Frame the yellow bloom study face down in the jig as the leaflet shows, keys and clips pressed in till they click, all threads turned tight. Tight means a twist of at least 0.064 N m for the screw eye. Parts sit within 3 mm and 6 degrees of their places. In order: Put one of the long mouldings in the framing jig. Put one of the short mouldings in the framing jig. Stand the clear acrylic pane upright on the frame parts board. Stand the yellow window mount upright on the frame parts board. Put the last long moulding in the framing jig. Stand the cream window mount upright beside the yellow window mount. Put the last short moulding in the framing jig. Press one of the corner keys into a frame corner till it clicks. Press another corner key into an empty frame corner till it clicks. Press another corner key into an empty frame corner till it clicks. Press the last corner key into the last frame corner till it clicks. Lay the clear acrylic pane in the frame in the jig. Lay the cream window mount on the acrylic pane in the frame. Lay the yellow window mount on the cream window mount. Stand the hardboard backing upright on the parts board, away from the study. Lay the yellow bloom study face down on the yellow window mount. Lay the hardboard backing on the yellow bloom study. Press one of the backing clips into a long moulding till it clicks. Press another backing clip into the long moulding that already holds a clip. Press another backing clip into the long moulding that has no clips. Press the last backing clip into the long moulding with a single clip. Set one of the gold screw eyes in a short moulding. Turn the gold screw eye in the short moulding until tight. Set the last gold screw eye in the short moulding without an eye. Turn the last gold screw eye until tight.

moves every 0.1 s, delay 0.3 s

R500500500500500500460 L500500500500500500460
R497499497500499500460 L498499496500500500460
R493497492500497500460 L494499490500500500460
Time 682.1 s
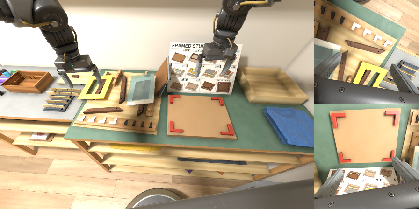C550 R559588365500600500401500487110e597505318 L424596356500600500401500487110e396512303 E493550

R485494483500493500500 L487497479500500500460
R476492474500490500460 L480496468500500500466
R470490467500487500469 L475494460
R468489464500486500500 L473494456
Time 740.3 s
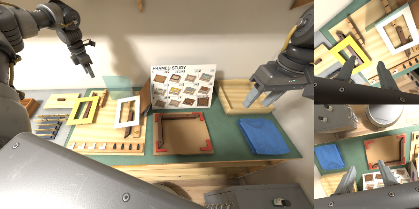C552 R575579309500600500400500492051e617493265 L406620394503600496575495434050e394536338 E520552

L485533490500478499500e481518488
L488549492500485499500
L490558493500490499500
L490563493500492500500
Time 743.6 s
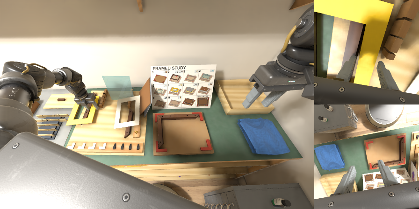C552 R575579309500600500400500492051e617493265 L390683382508600500600492506050e389574332 E520552

L501500500500500500460
L501500500500500500460
L501500500500500500460
L500500500500500500460
hold
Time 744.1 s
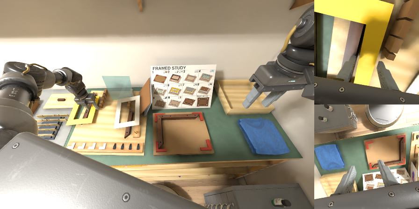C552 R575579309500600500400500492051e617493265 L390684382508600500600492506048e389575333 E520552

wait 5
L500495499
L500489500
L500480501500499499500
L500473503500497497500
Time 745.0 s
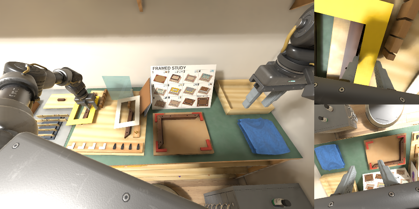C552 R575579309500600500400500492051e617493265 L390684382508600500600492506036e389575333 E520552

L501468509501491493500
L500466516501484488500
L499466524501476483500
L497466529502472479500
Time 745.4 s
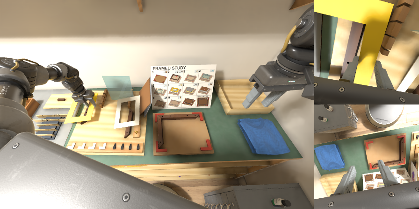C552 R575579309500600500400500492051e617493265 L390675383511599501599489509036e386570331 E520552

L495468529502470477500
L492469528503469477500
L489470527503468477500
L486471526503469477500
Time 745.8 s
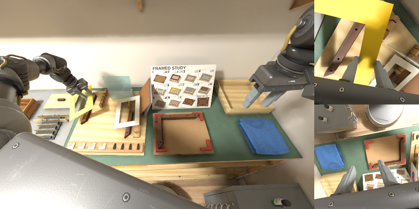C552 R575579309500600500400500492051e617493265 L390661393533594511585466540036e383567330 E520552

L485473524503470477500e486509485
L483476523503470477500
L482477521502469476500
L480478520502469475500
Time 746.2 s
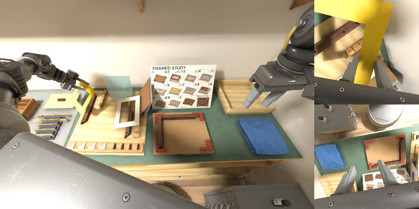C552 R575579309500600500400500492051e617493265 L385649404552579533545442568036e380569327 E520552

L480481518502471475500
L480482516503472475500e485521473
L482484515503472474500e485525469
L483485515503471473500
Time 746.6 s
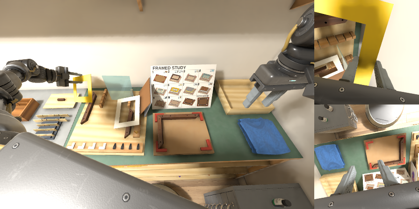C552 R575578309500600500400500492051e617493265 L378640412556559558492434574036e374574320 E520552

L487490515503472473500
L489495515504472472500
L495503515504473472500
L500512514505473472500
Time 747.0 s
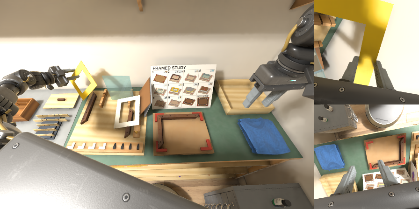C552 R575578309500600500400500492051e617493265 L371634418546538580442444560036e369583309 E520552

L506519513505474473500
L512525510504475473500
L519524507503480478500
L525520504503485484500
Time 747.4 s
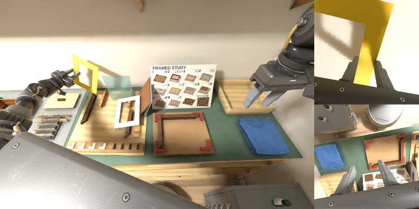C552 R575578309500600500400500492051e617493265 L369637424524519595408472528036e374601301 E520552

L529512503502491492500
L531509501501496496500
L528509500
L523511500
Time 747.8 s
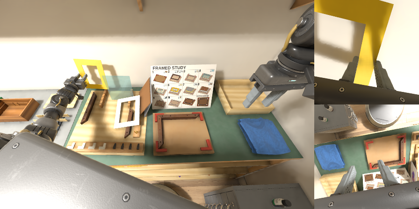C552 R575578309500600500400500492051e617493265 L376646426503511599400498503036e388618298 E520552

L514507500
L506503500
hold
hold
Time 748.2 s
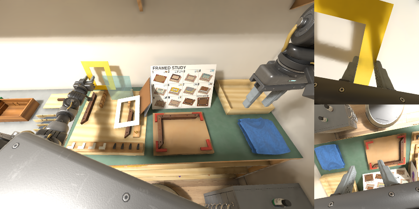C552 R575578309500600500400500492051e617493265 L386650427501511599400500501036e396624297 E520552

L501502501
L501504501
L501505502500500501500
L501503502
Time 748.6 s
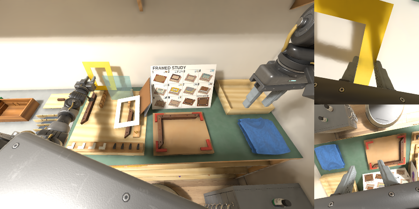C552 R575578309500600500400500492051e617493265 L387650427501511599400500501036e397625297 E520552

L501502501
L500501501
L500501502
hold
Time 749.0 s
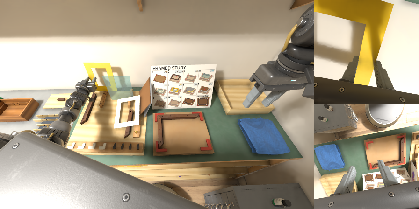C552 R575579309500600500400500492051e617493265 L387652427501511599400499501036e398624298 E520552

L500500501501500500500
L500501500503500500500
L500501497505499500500
L500501493507499500500
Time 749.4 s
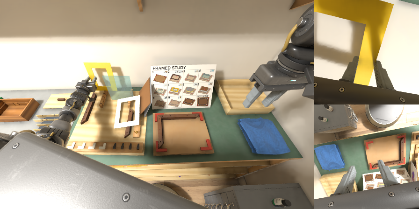C552 R575578309500600500400500492051e617493265 L387652428501511599400499502036e398624300 E520552

L500501492508499500500
L500501493506500500500
hold
hold
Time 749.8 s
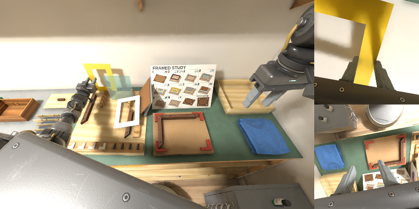C552 R575578309500600500400500492051e617493265 L387653426501505600400499501036e399625298 E520552

hold
L500507499
L500514499
L501519500
L500518500500500500510
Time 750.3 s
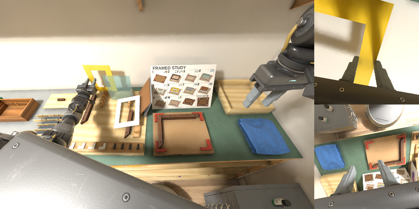C552 R575578309500600500400500492051e617493265 L387653425501501600400499501036e400626297 E520552

L500511500
hold
hold
hold
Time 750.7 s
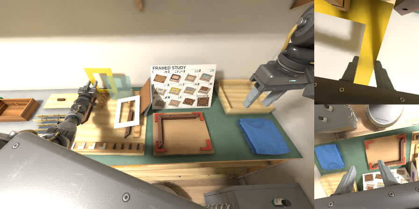C552 R575579309500600500400500492051e617493265 L387659424501500600400499501036e403626301 E520552

hold
hold
L500500496
L500499490
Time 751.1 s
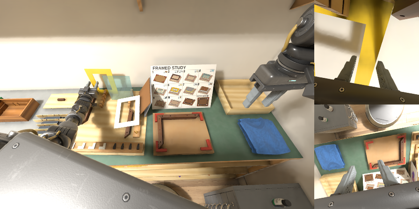C552 R575578309500600500400500492051e617493265 L387660425501500600400499501046e404626302 E520552

L501498480499501500500
L501495472498503500500
L504488464496509500500
L509479460493516501504
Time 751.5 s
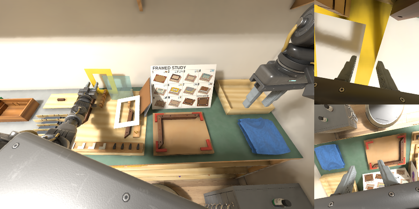C552 R575579309500600500400500492051e617493265 L387660422501500600400499501046e403627299 E520552

L514471455489523502500
L517466452487527503500
L518467453487530505500
L517472457487531506500
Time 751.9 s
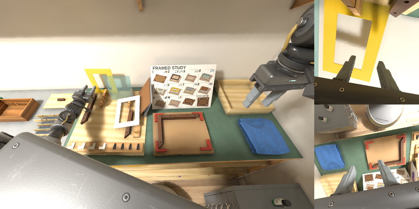C552 R575579309500600500400500492051e617493265 L390654408516508598401499516050e391628282 E520552

L514481467486532508500
L511491476487532509500
L506497485489531510500
L503501489490529510500
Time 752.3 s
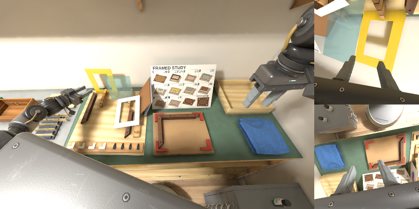C552 R575578310500600500400500492051e617493266 L397642389551528581416499553050e367608271 E520552

L500501492492525510500
L498501493494519509500
L497500494496515507500
L498500494497514506500
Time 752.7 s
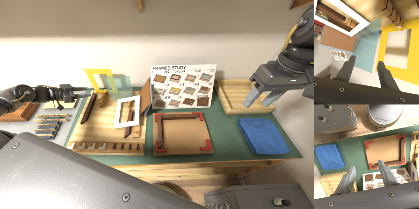C552 R575578309500600500400500492051e617493265 L399642383573547550444499583050e358586285 E520552

L499501495497514506500
L499502495497514507500
L500502495498514507500
L500501495498514507500
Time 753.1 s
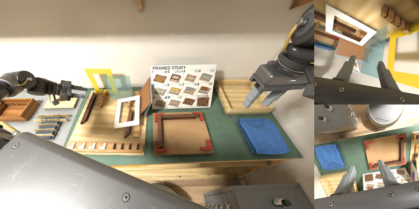C552 R575578309500600500400500492051e617493265 L399642381577556530464499593050e361577299 E520552

L500501494498515507500
L500501494499515508500
L500501495499516509500
L499502495500518509500
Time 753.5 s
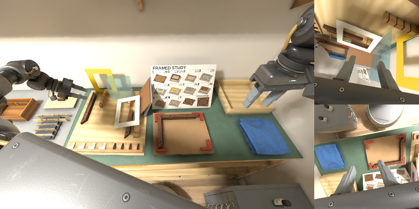C552 R575578309500600500400500492051e617493265 L398643379576564514482500598050e368572312 E520552

L498501496500519510500
L498502494501521511500
L497502492502526513500e521480518
L495503491504530515500
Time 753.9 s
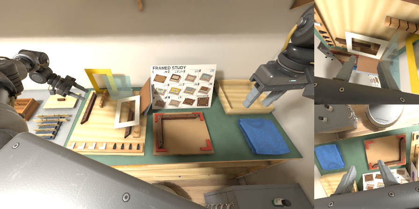C552 R575578309500600500400500492051e617493265 L397643377569572497505499600050e379567326 E520552

L493503492506533516500
L493503493508534515500
L493503494509534514500
L492505497511533513500
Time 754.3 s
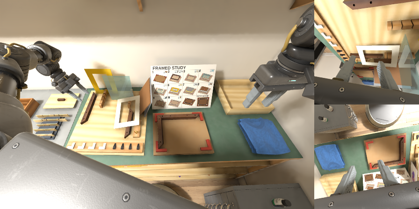C552 R575579309500600500400500492051e617493265 L395644374550584479541499591050e387559334 E520552

L490514503512531511500e493496496
L487525511513530509500e498509498
L483539519513529507500e505523503
L482547525513528506500e510531505
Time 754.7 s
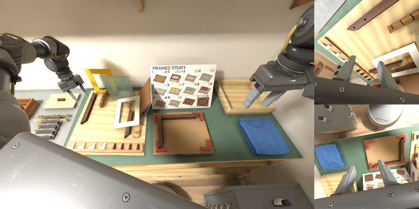C552 R575579309500600500400500492051e617493265 L392646372521594474578500562050e387552334 E520552

L480553528513527505500
L482552527513525503500
L486549522511520501500
L490540515508514500500
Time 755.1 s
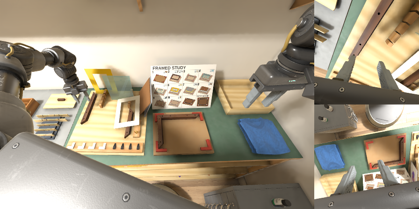C552 R575579309500600500400500492051e617493265 L385662380503599487596500526050e389559335 E520552

L495522508505507500500
hold
hold
L501500499
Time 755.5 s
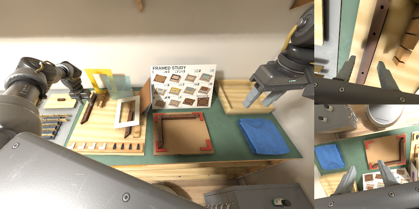C552 R575579309500600500400500492051e617493265 L380680388500600499600500501050e396574337 E520552

L500500500500500500500
L500500500
hold
L502505501
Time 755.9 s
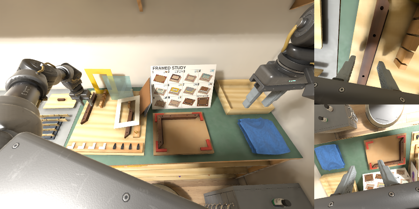C552 R575579309500600500400500492051e617493265 L380680388500600500600500500050e396575337 E520552

L503512502
L503516502
L501516501
L500511501
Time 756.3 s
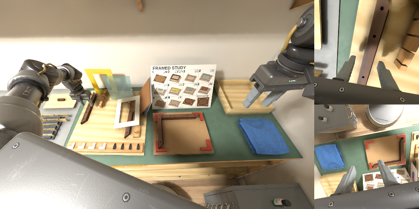C552 R575579309500600500400500492051e617493265 L380682388500600500600500500050e397576337 E520552

L500505500
hold
L500499500500500500460
L500499500500500500460
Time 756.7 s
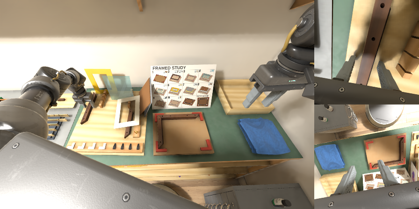C552 R575579309500600500400500492051e617493265 L381687389500600500600500500050e403584337 E520552

L500500500500500500460
L500500500500500500466
hold
hold
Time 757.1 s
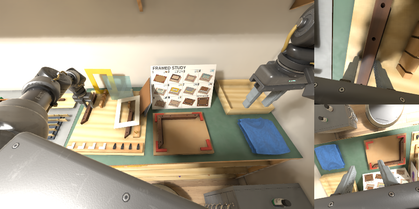C552 R575579309500600500400500492051e617493265 L381687389500600500600500500028e403584337 E520552

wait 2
L500495500
L501490500
L504479498500499500500
L511471494500498500500
L523466489500495500500
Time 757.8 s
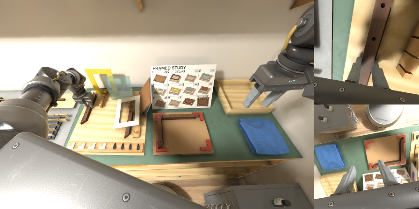C552 R575579309500600500400500492051e617493265 L381687389500600500600500500023e403583337 E520552

L535468483500492500500
L546476478500489500500
L553486475500486499500
L557495473499483499500
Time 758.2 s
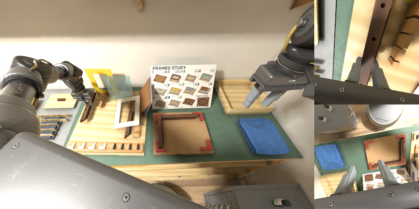C552 R575579309500600500400500492051e617493265 L385677387499600500600501503023e393570336 E520552

L559499473499482499500e503499502
L559501472499482500500e510502507
L559500472499482500500e514504509
L560500472500482500500e517507510
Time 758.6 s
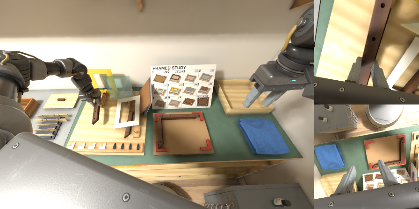C552 R575579309500600500400500492051e617493265 L405670378499600501598500522023e385564332 E520552

L559500472500482500500e523508513
L558500472500482499500e526508514
L559500473499481499500
L558500473499482500500
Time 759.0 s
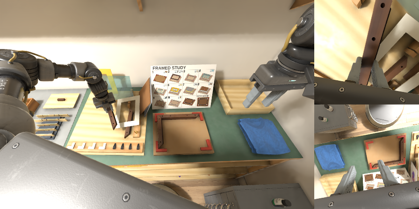C552 R575579309500600500400500492051e617493265 L429670367499600501589500546023e390565335 E520552

L558500473499482500500
L559500472500482500500
L558500472500482500500
L558500472500482500500e553511511
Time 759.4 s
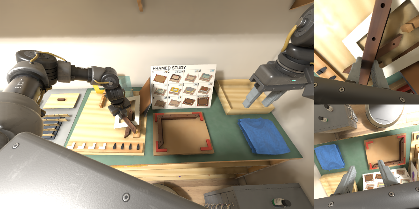C552 R575579309500600500400500492051e617493265 L453670356500600500574500567023e403569341 E520552

L559499473500481500500e557509509
L559500472500481500500e562501508
L559500472500482500500e562501504
L559499473500482500500e565497500
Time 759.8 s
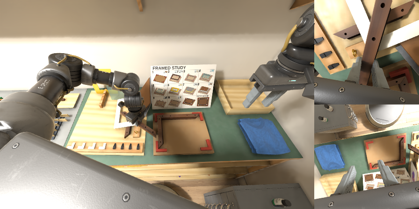C552 R575579309500600500400500492051e617493265 L476670345500600500555500583023e422575347 E520552

L559499472499482500500e565499495
L558499473500482500500e565499490
L558501472500482500500e563498486
L557503473500483499500e560502481
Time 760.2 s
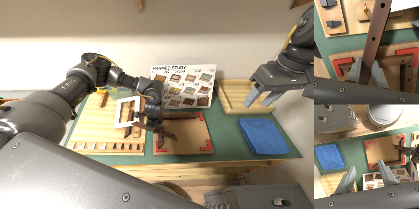C552 R575579309500600500400500492051e617493265 L500670333499600500532500595023e448576348 E520552

L555507475500485499500e554508477
L545514479500489499500
L532518485500493500500
L516514492
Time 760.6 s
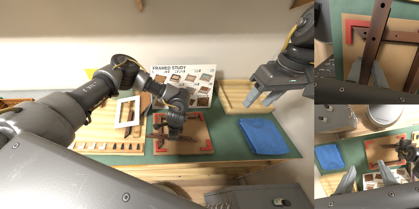C552 R575579309500600500400500492051e617493265 L523671323499600500508500600023e473576343 E520552

L505506497501499499500
hold
hold
L500499500
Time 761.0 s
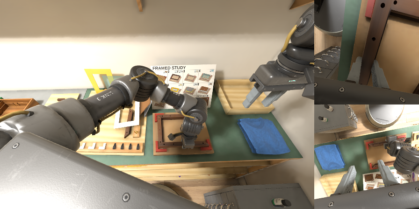C552 R575579309500600500400500492051e616493265 L537677316499600499496501600023e487581335 E520552

L501500500
L501502500500500501500
L500504500
L499504501
